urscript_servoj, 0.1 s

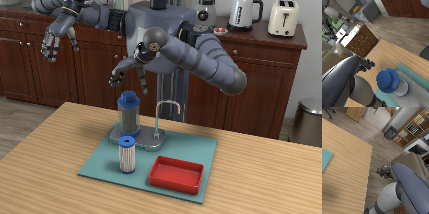R joints 109 36 -76 109 -103 98 -109, 510 -101 311, 0 0 -100, 100 0 0, 96, tips 15 -12 123, 21 106 124, 4 106 125, -13 107 122, -28 104 102. L joints 79 49 -51 101 112 -92 -35, 470 169 242, 0 0 -100, 2 100 0, 96, tips 15 12 123, 21 -106 124, 4 -106 125, -13 -107 122, -28 -104 102. Torso joints 640. Camera 1267 780 760, -73 -45 -51, -54 84 3
servoj([1.9047, 0.6216, -1.3324, 1.9096, -1.7930, 1.7026, -1.8989]) # right
rq_move(0) # right
set_thumb([0.015, -0.012, 0.123]) # right
set_index([0.021, 0.106, 0.124]) # right
set_middle([0.004, 0.106, 0.125]) # right
set_ring([-0.013, 0.107, 0.122]) # right
set_little([-0.028, 0.104, 0.102]) # right
servoj([1.3744, 0.8474, -0.8953, 1.7629, 1.9486, -1.5983, -0.6116]) # left
rq_move(0) # left
set_thumb([0.015, 0.012, 0.123]) # left
set_index([0.021, -0.106, 0.124]) # left
set_middle([0.004, -0.106, 0.125]) # left
set_ring([-0.013, -0.107, 0.122]) # left
set_little([-0.028, -0.104, 0.102]) # left
set_torso([0.640])

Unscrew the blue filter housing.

servoj([1.8998, 0.6228, -1.3361, 1.9158, -1.7978, 1.6990, -1.8937]) # right
servoj([1.3476, 0.7870, -0.8977, 1.7444, 1.9766, -1.6457, -0.7354]) # left
set_torso([0.643])
